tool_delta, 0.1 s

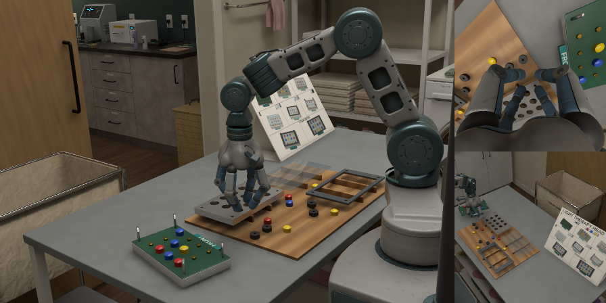R 10 534 1210, -1 100 0, -88 -1 47, 32, tips 0 -26 157, 25 0 157, 0 26 157, -25 0 157. Base. Camera 634, -2 32 95, 100 5 0

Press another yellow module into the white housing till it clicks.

R466449501501500515499t500500500i500500500m500500500r500500500 B500500500
